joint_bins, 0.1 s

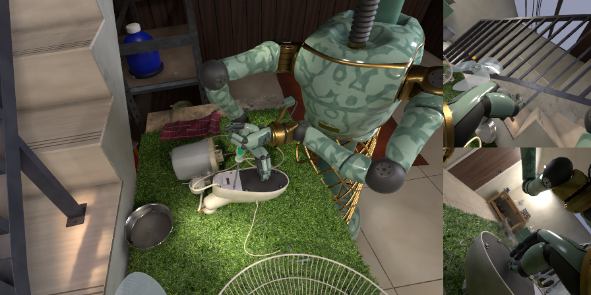R joints 103 18 -12 132 -71 82 -36, 287 -113 99, 36 36 -86, 37 79 48, 4, tips 13 33 103, 18 50 105, 4 50 105. L joints 67 1 81 109 -33 70 7, 354 -187 306, 20 -97 14, -98 -20 -2, 0, tips 30 -57 88, 16 -31 53, 5 -32 51. Torso joints 473. Camera 730 144 740, -52 -48 -71, -60 79 -10

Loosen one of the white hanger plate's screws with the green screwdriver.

127 128 128 128 128 128 128 90 128 127 127 128 128 128 128 128 128 133 142 129 125 113 83 145 0 128 128 128 128 128 128 128 128 128 128
